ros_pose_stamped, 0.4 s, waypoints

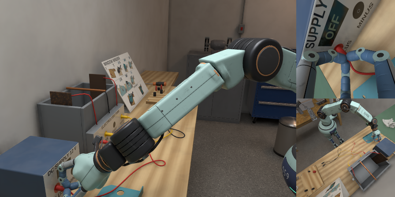R 753 230 52, 72 -17 -68, -66 16 -73, 2, tips 0 -6 130, 9 5 134, -9 5 133. Camera 516 731 470, 5 -95 -31, -100 -6 1
pose: {position: {x: 0.7531, y: 0.2303, z: 0.0520}, orientation: {x: -0.566, y: 0.720, z: -0.313, w: 0.251}}
gripper: {position: 0.0025}
thumb: {thumb_x: 0.0000, thumb_y: -0.0062, thumb_z: 0.1299}
index: {index_x: 0.0095, index_y: 0.0048, index_z: 0.1340}
middle: {middle_x: -0.0095, middle_y: 0.0054, middle_z: 0.1333}

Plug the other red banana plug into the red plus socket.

pose: {position: {x: 0.7547, y: 0.2287, z: 0.0507}, orientation: {x: -0.565, y: 0.721, z: -0.314, w: 0.251}}
gripper: {position: 0.0000}
thumb: {thumb_x: 0.0000, thumb_y: -0.0064, thumb_z: 0.1296}
index: {index_x: -0.0018, index_y: -0.0012, index_z: 0.1268}
middle: {middle_x: 0.0005, middle_y: -0.0009, middle_z: 0.1265}
